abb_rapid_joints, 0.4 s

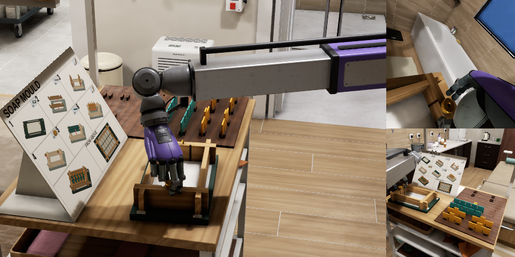R joints -2 87 295 36 -96 -104, 781 124 82, 1 0 -100, -29 96 0, 42, tips 15 19 122, 24 76 123, 6 76 123, -9 31 78, -18 32 70. Torso joints 699. Base. Camera 880 1364 851, -11 -89 -45, -99 11 1
MoveAbsJ [-1.6,87.5,294.9,35.7,-96.5,-104.0], vmax, fine, tool0;
g_MoveTo 42.0;
Set_thumb [14.9,19.3,121.9];
Set_index [23.6,76.2,122.9];
Set_middle [6.0,76.3,123.0];
Set_ring [-8.7,31.3,78.3];
Set_little [-18.3,32.0,70.0];
Set_torso [698.7];
Set_base [0.0,0.0,0.0];

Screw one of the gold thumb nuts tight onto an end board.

MoveAbsJ [-1.7,87.5,298.0,35.7,-97.4,-104.3], vmax, fine, tool0;
g_MoveTo 34.5;
Set_thumb [14.9,24.3,122.0];
Set_index [23.6,71.7,122.9];
Set_middle [6.0,70.8,123.0];
Set_ring [-8.8,31.1,77.9];
Set_little [-18.0,32.2,70.5];
